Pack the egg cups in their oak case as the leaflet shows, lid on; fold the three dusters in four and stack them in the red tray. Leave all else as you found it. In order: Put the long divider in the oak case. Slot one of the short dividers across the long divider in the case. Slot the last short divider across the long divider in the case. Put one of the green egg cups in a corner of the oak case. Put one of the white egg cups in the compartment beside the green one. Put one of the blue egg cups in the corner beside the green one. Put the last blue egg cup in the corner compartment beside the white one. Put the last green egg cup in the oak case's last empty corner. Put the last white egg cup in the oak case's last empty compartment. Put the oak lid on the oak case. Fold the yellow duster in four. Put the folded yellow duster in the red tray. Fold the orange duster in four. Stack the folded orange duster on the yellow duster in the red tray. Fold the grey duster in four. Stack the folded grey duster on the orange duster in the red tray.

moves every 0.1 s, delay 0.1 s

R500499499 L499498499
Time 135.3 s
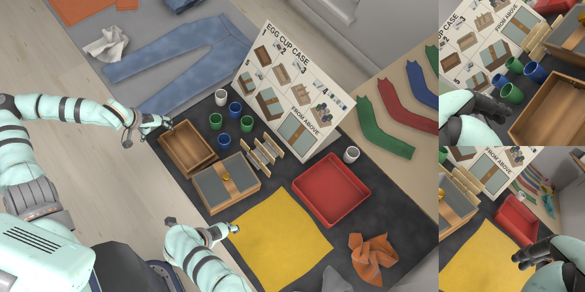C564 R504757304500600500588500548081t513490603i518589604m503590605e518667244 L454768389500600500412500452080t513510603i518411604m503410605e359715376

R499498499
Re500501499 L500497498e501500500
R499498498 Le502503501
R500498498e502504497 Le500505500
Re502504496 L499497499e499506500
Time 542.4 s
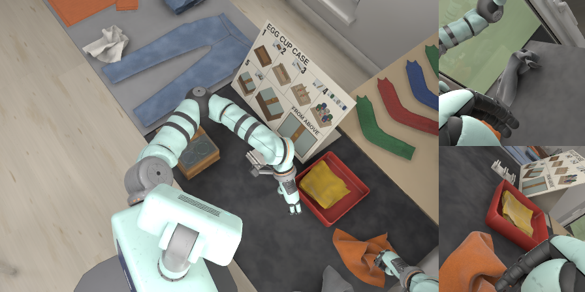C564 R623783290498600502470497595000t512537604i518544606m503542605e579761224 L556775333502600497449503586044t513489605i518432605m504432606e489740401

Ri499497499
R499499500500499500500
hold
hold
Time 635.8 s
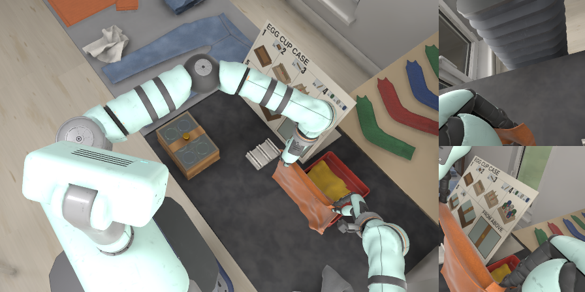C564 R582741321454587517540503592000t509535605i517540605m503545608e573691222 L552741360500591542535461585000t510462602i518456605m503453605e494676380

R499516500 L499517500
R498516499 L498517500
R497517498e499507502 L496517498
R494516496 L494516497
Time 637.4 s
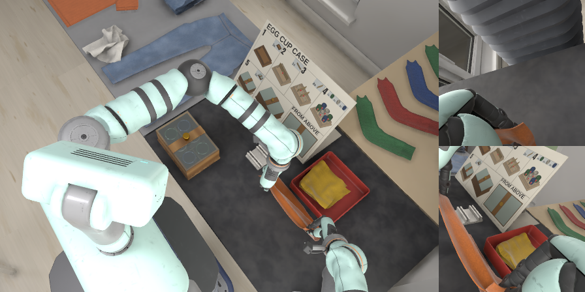C564 R569768311462592512539505592000t509535605i517540605m503545608e570701216 L539768350506593535528464589000t510462602i518456605m503453605e487690388

R488511491498500497500 L487511492498499498500
R488512491 L487511492498499498500
R488512491498499498500 L487511493498499498500
R488511492 L487511492498498498500
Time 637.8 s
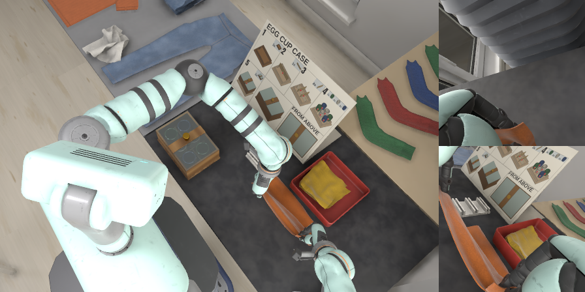C564 R565773308464593510539505592000t509535605i517540605m503545608e568702214 L535773347508594533526466590000t510462602i518456605m503453605e486693389

R488511492498500498500 L487511492498498498500
R488511491498500497500 L487511493498499498500
R488511491 L487511493498499498500
R490508493499500498500 L489508494
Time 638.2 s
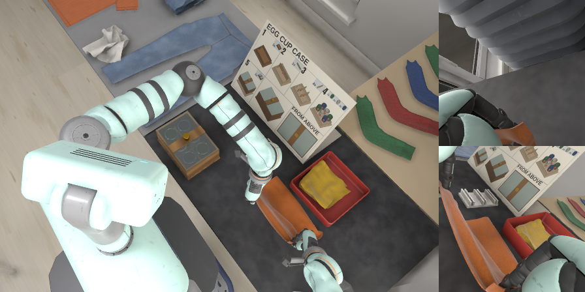C564 R560778304467594508539506592000t509535605i517540605m503545608e567706212 L530778343509595531523468592000t510462602i518456605m503453605e483696391

R493505495 L492505496499499499500
R497502497 L495502498
L497500500499500499500
hold
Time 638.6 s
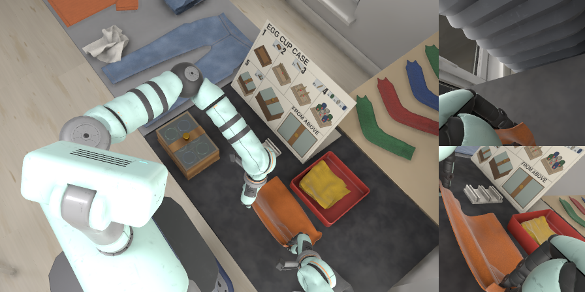C564 R558780303468594508539505592000t509535605i517540605m503545608e565708210 L528780342510595530522468592000t510462602i518456605m503453605e482698391

hold
R498499498499500501500 L497499498
R496500496499499502500 L495499497
R494500494500499504500 L493499495
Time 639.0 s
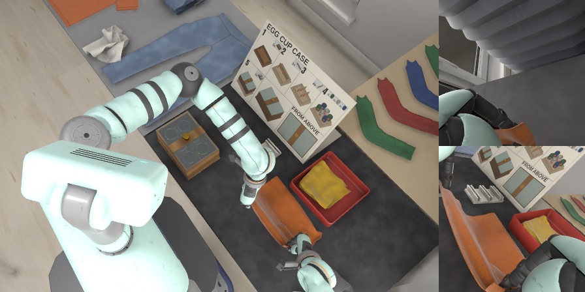C564 R557781302466594508538507592000t509535605i517540605m503545608e565708210 L527781341510595530522469592000t510462602i518456605m503453605e482698391

R493500493500500505500 L491500494
R492501493499500505500 L491500493
R492501494499499505500 L491500493
R492500494500499506500 L491500493499500500500
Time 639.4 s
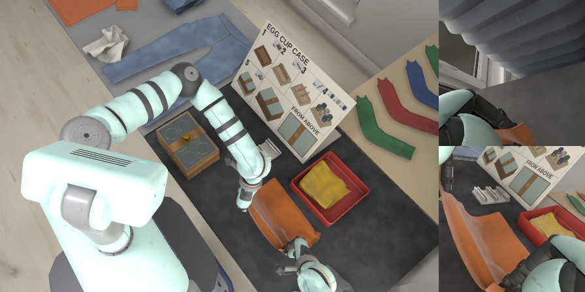C564 R554781300459591507537509592000t509535605i517540605m503545608e565707209 L524781338511595530522468592000t510462602i518456605m503453605e482699392

R492500494500499506500 L490500493
R492501494499499506500 L490500493
R492501494499500506500 L491500493
R493500495500500504500 L493499495
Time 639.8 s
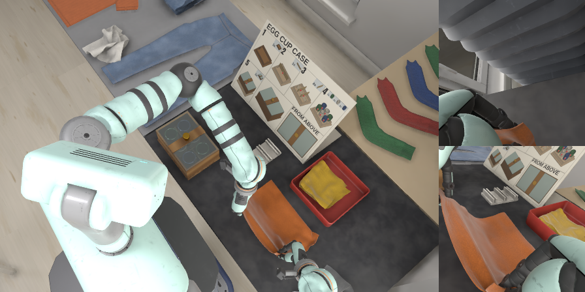C564 R550782297451587507535513593000t509535605i517540605m503545608e565705209 L521782335511595529523469592000t510462602i518456605m503453605e481699392

R495499496500500503500e502496501 L495499497
R497499498e502497502 L497499498e502498499
hold
hold
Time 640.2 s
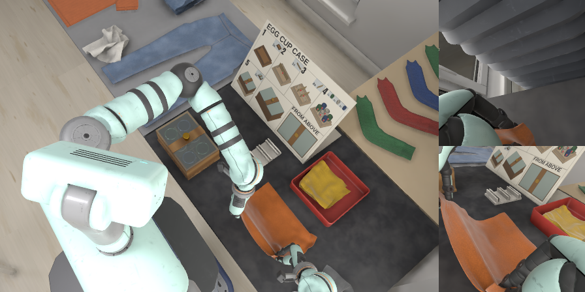C564 R549782296448585507535514593000t509535605i517540605m503545608e565704208 L519782334511595529522469592000t510462602i518456605m503453605e482698391

L498499501
hold
hold
R501499502500500501500 L501499502
R505499505501501502500 L505500505
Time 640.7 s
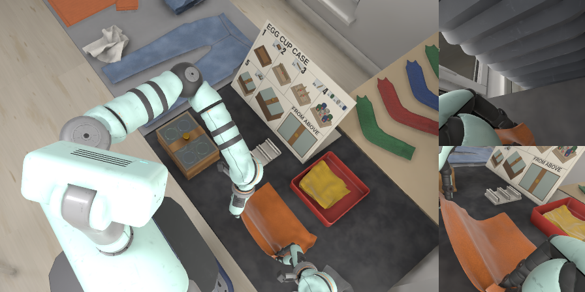C564 R549782296448585507535514593000t509535605i517540605m503545608e565704208 L519782334511595529522469592000t510462602i518456605m503453605e482698391

R508500507502502503500 L508501507
R510502508502502504500 L509501509
R511502509502502504500 L510502509
R510502509502502504500 L510502509
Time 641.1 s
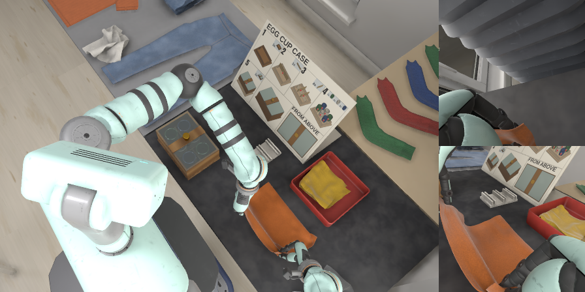C564 R552783299443582510536514592000t509535605i517540605m503544608e566706210 L523783337510595529523469593000t510462602i518456605m503453605e482699391

R510503508501503504500 L510502509
R510503508501503504500 L510503509500499500500
R511503508502502503500 L510503509499498501500
R511504507502502503500 L511503509498497502500
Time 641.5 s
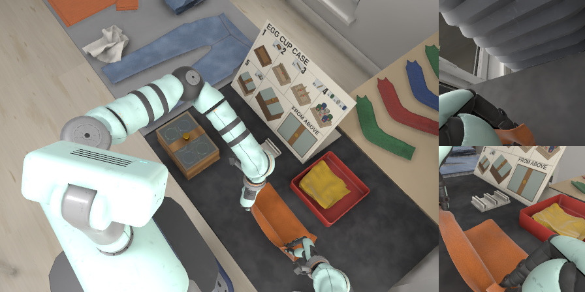C564 R558785303438577514538514591000t509535605i517540605m503544608e565713214 L529785341509595529522470593000t510462602i518456605m503453605e482702390

R511504507501502503500 L511504509497497502500
R510505507501502503500 L510505509497497502500
R509506507502502503500 L510505509498497501500
R510506507502502503500 L510506509498497501500
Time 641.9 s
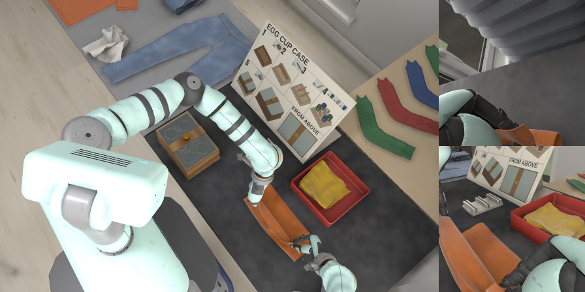C564 R562787306435574517540515591000t509535605i517540605m503544608e564717216 L533787345505597525519474595000t510462602i518456605m503453605e483705388

R510506507501502503500 L509506509498496502500
R509507506501502503500 L509506508498497502500
R508507506 L508507507
R507507506 L507508507
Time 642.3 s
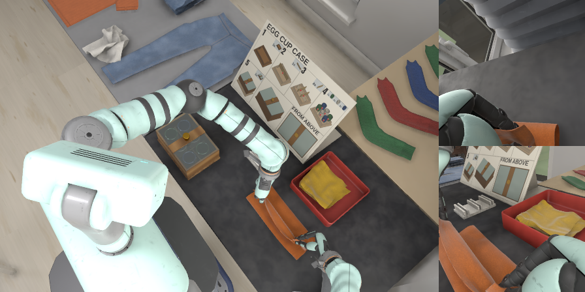C564 R567791309431570520541515590000t509535605i517540605m503544608e562723221 L538790348501598522515478596000t510462602i518457605m503453605e484709385

R507508505 L508508507
R507509505 L508509506
R506510505 L506510506
R506510505 L506509506
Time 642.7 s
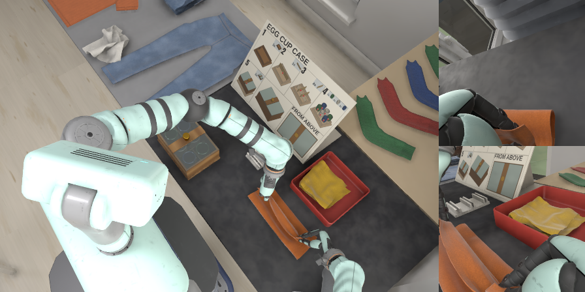C564 R571795312431569521541515590000t509535605i517540605m503544608e561727226 L542795351500598522515479597000t510462602i518457605m503453605e486713380

R504507503 L505507505
R502504502 L502505503
R501502501 L500502501
hold
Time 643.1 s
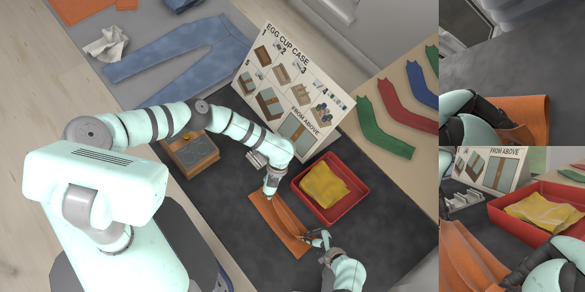C564 R573799314431569521541515590000t509535605i517540605m503544608e560730231 L544799353500598522515478596000t510462602i518457605m503453605e488717375

R499498500
L498498501
hold
hold
